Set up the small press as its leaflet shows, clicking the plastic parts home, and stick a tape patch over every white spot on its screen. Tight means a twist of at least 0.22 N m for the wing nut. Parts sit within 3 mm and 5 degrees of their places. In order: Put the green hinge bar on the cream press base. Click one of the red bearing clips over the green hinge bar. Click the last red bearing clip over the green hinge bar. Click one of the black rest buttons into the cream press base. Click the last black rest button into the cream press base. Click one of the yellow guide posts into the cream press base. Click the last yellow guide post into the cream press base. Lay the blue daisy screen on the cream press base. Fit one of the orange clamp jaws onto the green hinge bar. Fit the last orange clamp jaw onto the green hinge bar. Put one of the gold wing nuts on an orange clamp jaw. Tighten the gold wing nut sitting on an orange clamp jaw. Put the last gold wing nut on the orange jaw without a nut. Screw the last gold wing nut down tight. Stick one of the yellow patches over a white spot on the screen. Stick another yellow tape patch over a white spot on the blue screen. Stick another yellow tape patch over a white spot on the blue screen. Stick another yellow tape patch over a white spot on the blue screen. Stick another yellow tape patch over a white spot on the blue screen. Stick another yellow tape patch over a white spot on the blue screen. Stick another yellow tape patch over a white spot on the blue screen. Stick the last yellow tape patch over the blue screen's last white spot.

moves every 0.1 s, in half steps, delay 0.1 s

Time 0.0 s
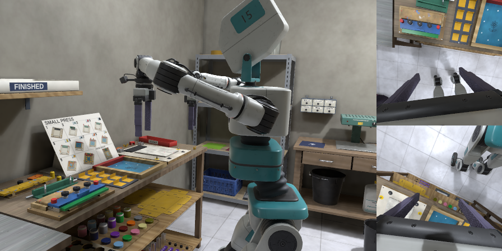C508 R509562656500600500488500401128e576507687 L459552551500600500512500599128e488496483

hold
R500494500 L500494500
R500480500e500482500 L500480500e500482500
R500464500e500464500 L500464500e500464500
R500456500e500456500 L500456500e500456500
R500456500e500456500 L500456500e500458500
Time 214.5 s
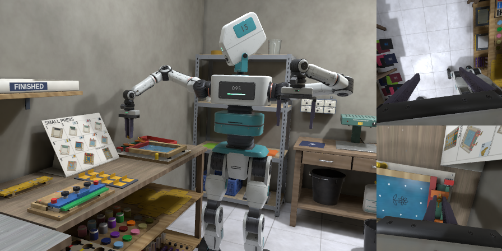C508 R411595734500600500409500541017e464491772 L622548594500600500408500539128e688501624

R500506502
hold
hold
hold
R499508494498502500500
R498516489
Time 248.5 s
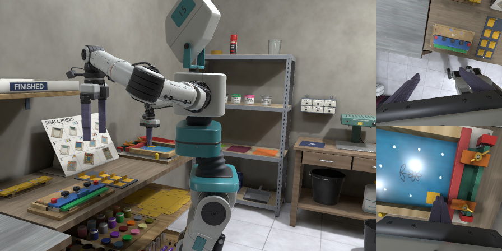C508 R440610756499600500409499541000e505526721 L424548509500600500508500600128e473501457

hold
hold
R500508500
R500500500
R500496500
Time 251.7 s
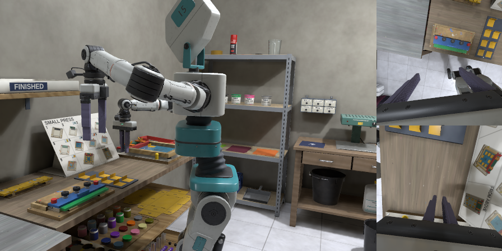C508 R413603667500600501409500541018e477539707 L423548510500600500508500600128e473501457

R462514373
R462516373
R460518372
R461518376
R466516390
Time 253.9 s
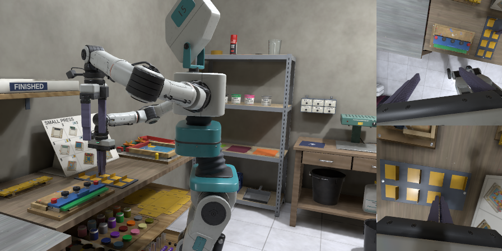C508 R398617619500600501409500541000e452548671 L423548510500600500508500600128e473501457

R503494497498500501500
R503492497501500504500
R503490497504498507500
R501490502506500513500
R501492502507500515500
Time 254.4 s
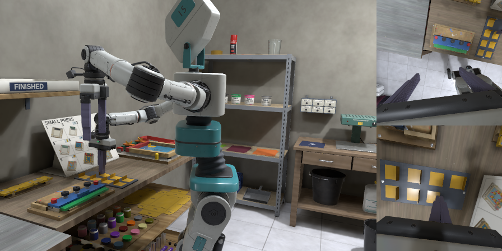C508 R399615618496600502409496541000e453548672 L424548510500600500508500600128e473501457

R500492500507500515500
R500494500
hold
R500500500500500500500
hold
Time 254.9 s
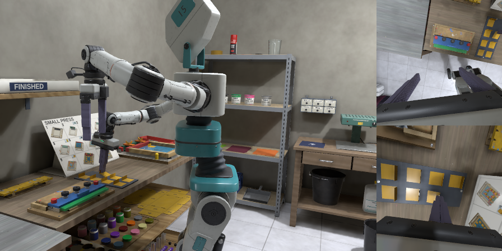C508 R399614619486599506410485541000e454548674 L423548510500600500508500600128e473501457

R501498502
R505486509
R510476521
R521476550499500498500
R535482580
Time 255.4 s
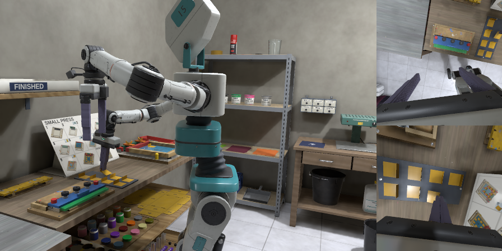C508 R401610622486599506410485541000e456546680 L423548510500600500508500600128e473501457

R546484602499500496500
R552482615499500496500
R553482620499500496500
R553482620498500494500
R553482620498500494500
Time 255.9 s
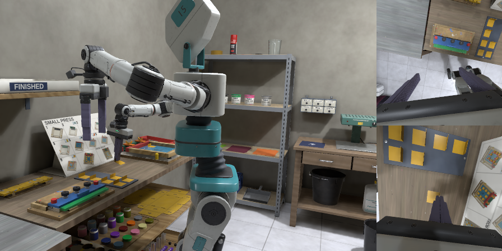C508 R414605652489599505410488541000e476540706 L423548510500600500508500600128e473501457

R555484618499500496500
R554486621499500496500
R554490621499500496500
R554490621499500496500
R554492621501500494500
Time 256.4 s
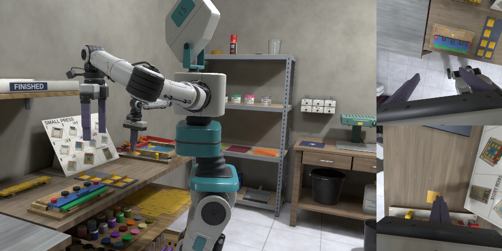C508 R428601683492600503409491541000e498529719 L423548510500600500508500600128e473501457

R552494621501500494500
R552496621499500496500
R554498621497500497500
R554500621499500496500
R554500621499500496500
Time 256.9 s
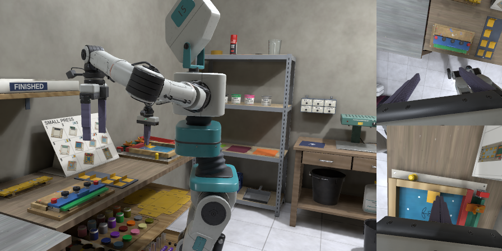C508 R444600720496600501409496541000e520512723 L423548510500600500508500600128e473501457

R553502620499500496500
R550502610
R543502595500500497500
R531500568
R518500540
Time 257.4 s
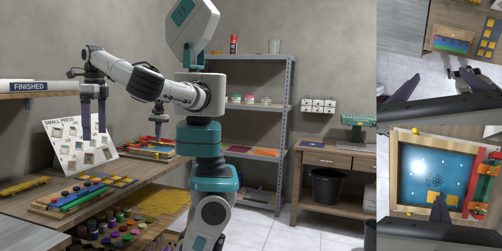C508 R458600750499600500409499541000e524508723 L423548510500600500508500600128e473501457

R508500519502500499500
hold
hold
hold
hold
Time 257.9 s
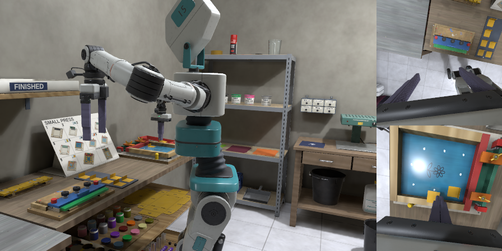C508 R459600754499600500409500541000e524509723 L423548510500600500508500600128e473501457

R495514488502500499500
R492530478
R495534481
R495530488
R496526493
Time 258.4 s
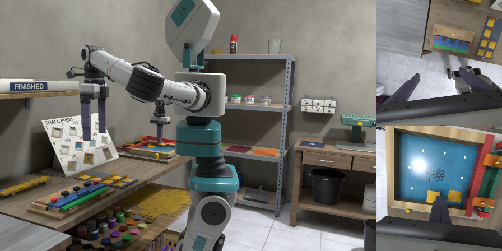C508 R458606750500600501409500541000e522510723 L423548510500600500508500600128e473501457

R499520498
R500518500
R500516500
R500514500
R500512500
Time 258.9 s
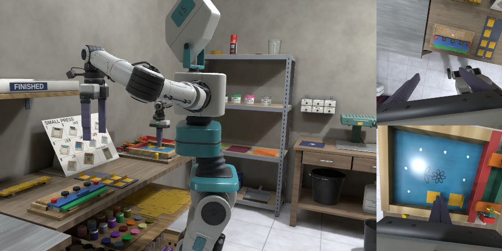C508 R458610750500600501409500541000e521512723 L424548510500600500508500600128e473501457

R500502500
R500494500
R500492500
R500492500500500500500
R500492500
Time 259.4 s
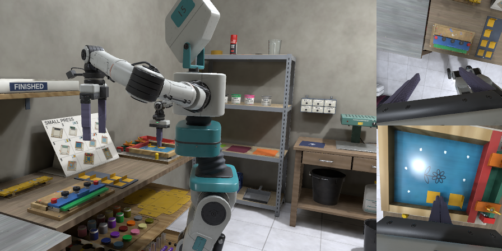C508 R458610749500600500409500541000e521512723 L423548510500600500508500600128e473501457

hold
R500496500500500500512
R500498500
R500502500
hold
R500498500
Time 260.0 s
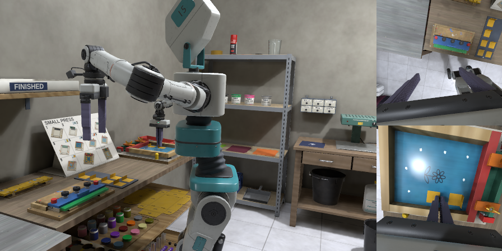C508 R458610750500600501409500541012e521512723 L423548510500600500508500600128e473501457

R500496500
R500490500
R499478496
R496468485500500500506
R489472462
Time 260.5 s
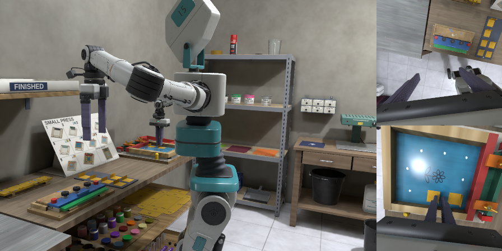C508 R457606749500600500409500541012e523510723 L423548510500600500508500600128e473501457

R479480437
R467488410
R461494391
R459496383
R460496380
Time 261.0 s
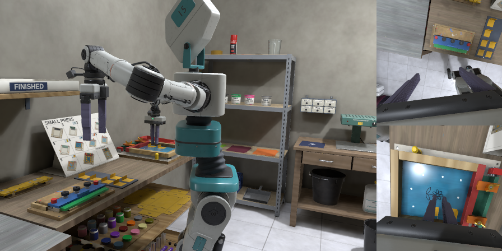C508 R449602726500600501409500541018e520512723 L423548510500600500508500600128e473501457

R460498380
R459498383
R461500381e435548491
R460502380e425548485
R461502381e418548477
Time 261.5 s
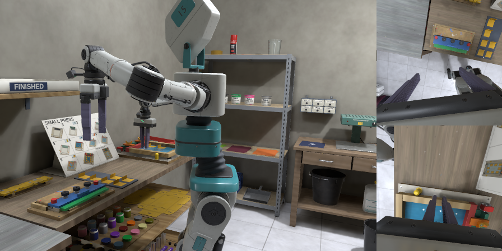C508 R439601696500600501409500541018e508522722 L423548510500600500508500600128e473501457

R464506382
R464508382
R462510380
R465512380
R465512380
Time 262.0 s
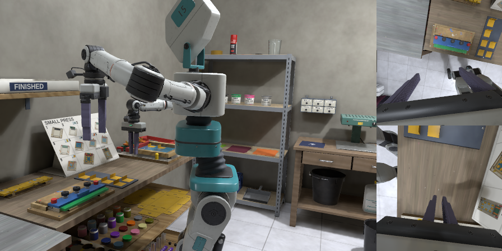C508 R428603659500600501409500541018e479539709 L423548510500600500508500600128e473501457

R465514380
R465516380
R467516382
R468514386
R472514401
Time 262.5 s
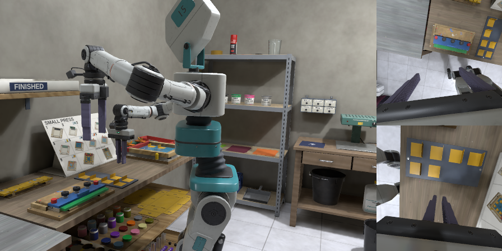C508 R419607629501600501409500541018e462546690 L423548510500600500508500600128e473501457

R480516423
R488520455
R495522481
R499516496
R499506498
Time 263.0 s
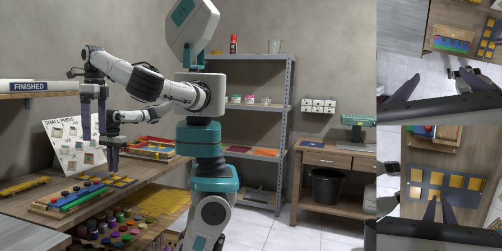C508 R414612612501600501409500541018e454549674 L423548510500600500508500600128e473501457

hold
hold
R500516500
R500532500497500500500
R500524500
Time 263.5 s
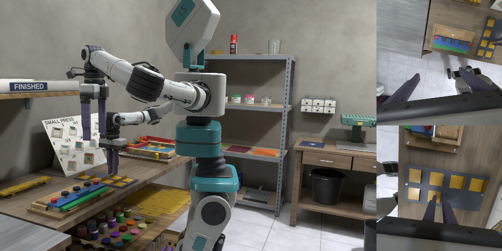C508 R414616611500600500409500541018e455551674 L423548510500600500508500600128e473501457

R498506501500500500482
R500498500
R500496500
R500496500
hold
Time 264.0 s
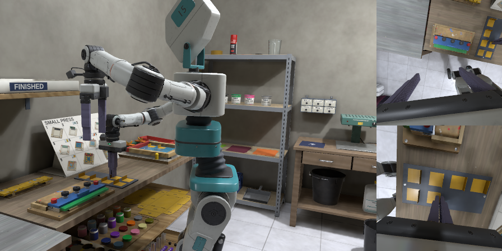C508 R414616611500600500409500541000e455551674 L423548510500600500508500600128e473501457

R502496499501500502500
R502494499501500504500
R502490499505498509500
R502488499506498513500
R502484499506500516500
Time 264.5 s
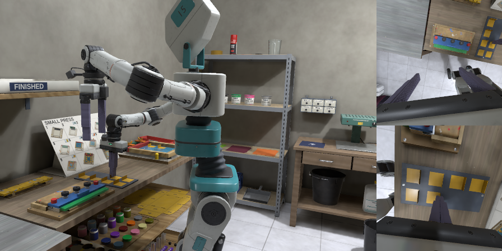C508 R414616611494600503409494541000e455551675 L423548510500600500508500600128e473501457

R503488500507500515500
hold
R500498500
hold
hold
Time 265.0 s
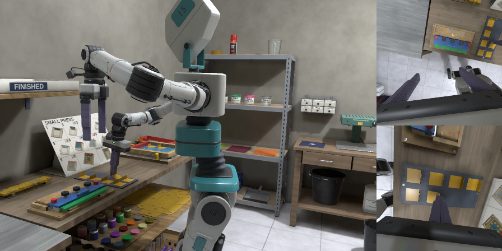C508 R414614611486599506410485540000e455550675 L423548510500600500508500600128e473501457

R501488510
R505476525
R514476554
R525482583497500497500
R530484608
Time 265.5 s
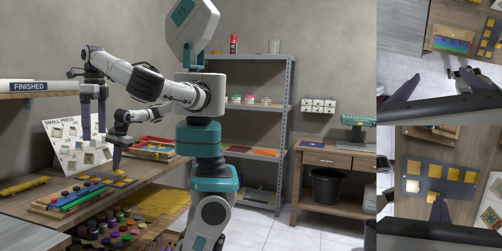C508 R417609623487599505410486540000e460547686 L423548510500600500508500600128e473501457

R533484621499500496500
R536482624499500496500
R536482624499500496500
R540484626499500496500
R543484626499502496500
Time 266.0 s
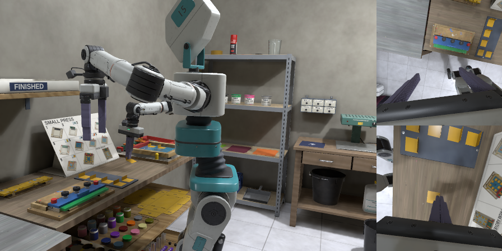C508 R427604657490599503409489540000e484537712 L423548510500600500508500600128e473501457

R546486623501502494500
R550488622501500494500
R556492620498500494500
R559492617
R565494615499500496500
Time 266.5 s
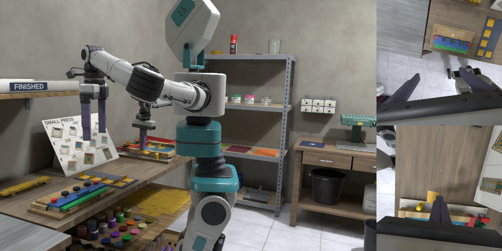C508 R440601688493600502409493541000e507523722 L423548510500600500508500600128e473501457

R569496614499500496500
R572500612499500496500
R575500609499500496500
R575500609499500496500e558456485
R576502606499500496500e545468486
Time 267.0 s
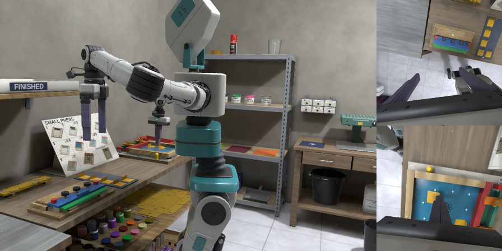C508 R462600722497600500409498541000e533502721 L423548510500600500508500600128e473501457

R570502596e534476487
R562500584500500497500
R543500561500500497500
R525500536
R511500517
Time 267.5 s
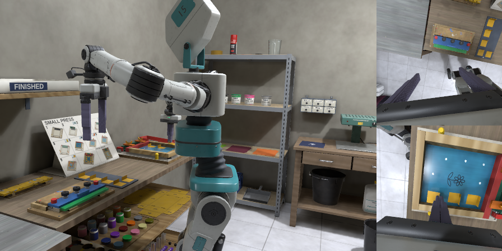C508 R477600742499600499409500541000e539497718 L423548510500600500508500600128e473501457

R504500505
R500500500502500499500
R500500500
hold
hold
R495514488
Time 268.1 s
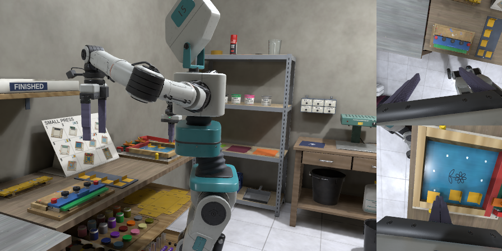C508 R477600743500600500409500541000e539497718 L423548510500600500508500600128e473501457

R492528481
R492532481
R494530487
R498526494
R500520500
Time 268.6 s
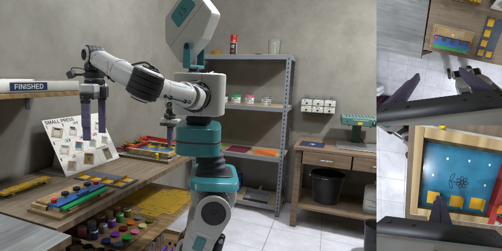C508 R475608739500600500409500541000e535500720 L423548510500600500508500600128e473501457

R498518501
R500516500
R500516500
hold
R500506500
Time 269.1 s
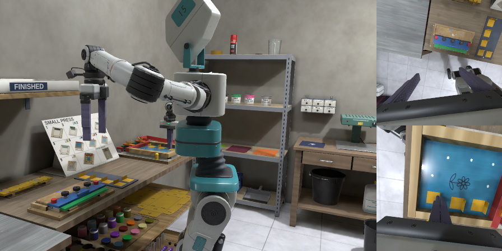C508 R475610739500600500409500542000e534500720 L424548509500600500508500600128e473501457

R502496499
R502494499
hold
hold
hold
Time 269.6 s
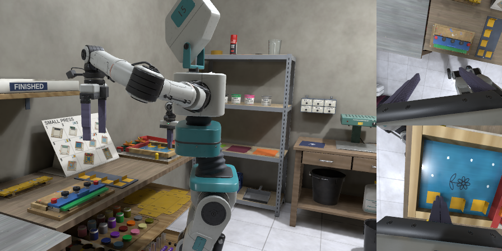C508 R475609739500600500409500541000e535500720 L423548510500600500508500600128e473501457

R500500500500500500512
R500504500
R500502500
R500498500
R500494500
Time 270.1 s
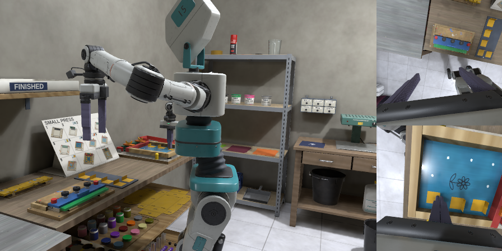C508 R475610739500600500409500541012e535500720 L423548510500600500508500600128e473501457

R500490500
R497478497
R491466489500500500506
R477470467
R460482442
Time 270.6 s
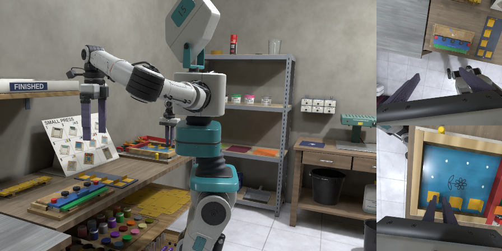C508 R473603735499600500409499541018e536498719 L424548510500600500508500600128e473501457

R443490420
R430494404
R428496398
R428496396
R430496394
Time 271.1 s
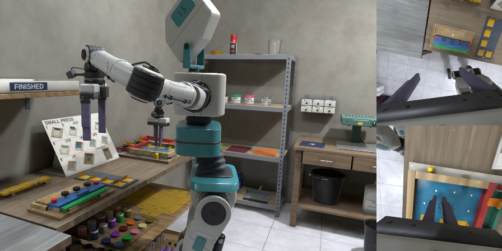C508 R455601709500600500409500541018e524508723 L423548510500600500508500600128e473501457

R433496395
R439498389
R445502387e410562486
R452504384e405556477
R458504381
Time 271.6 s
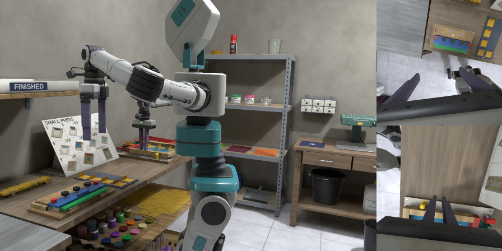C508 R438601678500600500409500542018e500527720 L423548510500600500508500600128e473501457

R467508379
R474510378
R481512375
R487514375
R490514376
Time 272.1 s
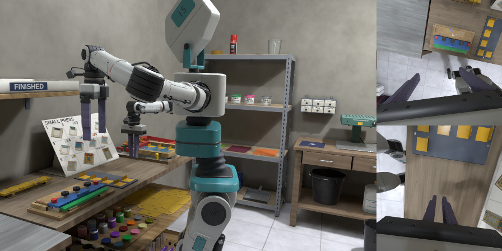C508 R432604644500600500409500542018e475541705 L423548510500600500508500600128e473501457

R493514376
R494514375
R495514379
R494514396
R496514420
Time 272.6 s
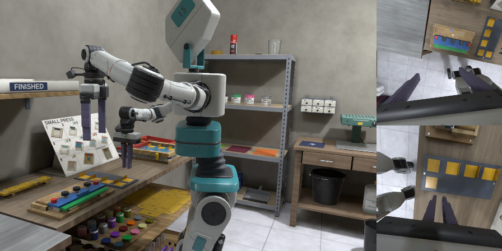C508 R430608611500600501409500542018e457550680 L423548510500600500508500600128e473501457

R499518452
R499522480498498501500
R499516496
hold
hold
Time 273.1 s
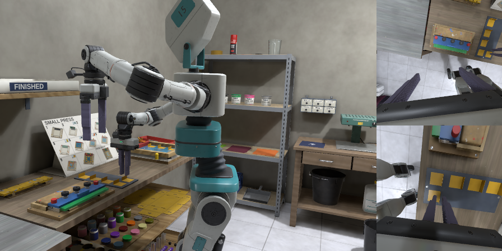C508 R429612604500600500409500541018e456552674 L423548510500600500508500600128e473501457

R500500500
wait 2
R501520502
R501536502499500498500
R501524502
R500506500500500500482
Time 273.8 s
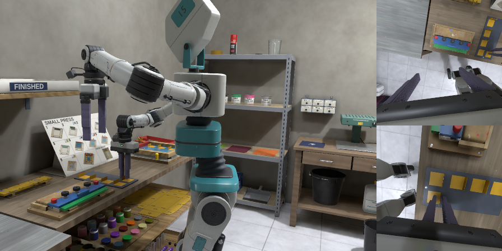C508 R430617604500600499409501541018e457554675 L423548510500600500508500600128e473501457

R500498500
hold
R500496500
hold
R504496499501500502500
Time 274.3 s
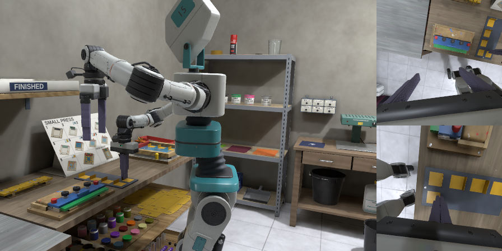C508 R429616605500600500409500541000e457553675 L423548510500600500508500600128e473501457

R504494499503500503500
R504490499504500507500
R504488499507500512500
R504484499507500515500
R503482497506498513500
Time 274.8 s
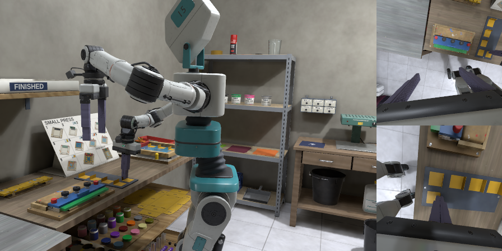C508 R430615604490599504410489541000e456553674 L423548510500600500508500600128e473501457

R500492500504500507500
hold
R498500501502500499500
hold
hold
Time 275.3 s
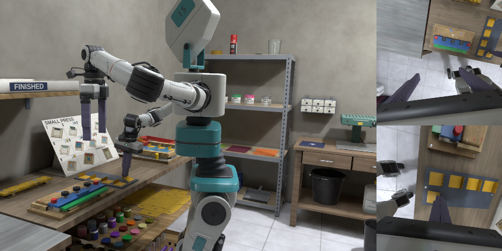C508 R430614604487599506410485541000e456553673 L423548510500600500508500600128e473501457

R501488510
R501476523
R501476551499500498500
R501482580
R502484605497500497500
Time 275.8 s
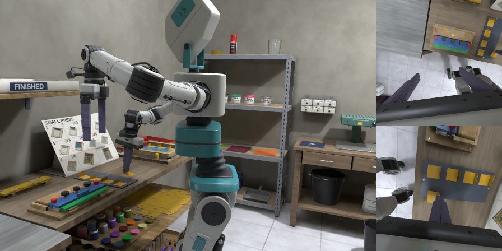C508 R430609615487599506410486541000e459549683 L423548510500600500508500600128e473501457

R502482621499500496500
R501482626499500496500
R500482625499500496500
R501484626499500496500
R501484626499500496500
